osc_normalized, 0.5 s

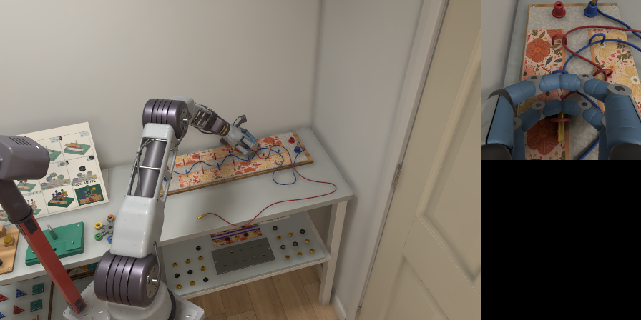R 1066 101 40, 50 -50 -71, -70 -72 2, 0, tips 18 -6 130, 18 4 130, -18 7 132, -18 -6 132. Camera -12 -548 1082, 62 41 -66, 51 -86 -5

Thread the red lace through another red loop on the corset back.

[0.000, 0.005, 0.045, 0.000, 0.000, 0.000, 0.74, 0.000, -0.076, 0.023, 0.000, 0.103, 0.033, 0.000, 0.105, 0.040, 0.000, -0.113, 0.040]
